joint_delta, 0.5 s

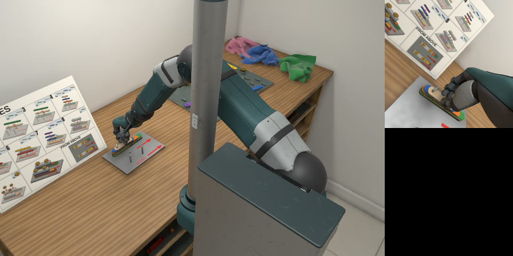R joints -86 59 85 -3 -1, 96 667 53, 1 3 -100, 6 100 3, 4, tips 14 38 124, 24 55 125, 7 59 126. Torso joints 720. Base. Camera -473 -147 924, 59 49 -64, 66 -75 3

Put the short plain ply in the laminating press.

R500500500500500516t501491500i500508501m500505499 B500500500
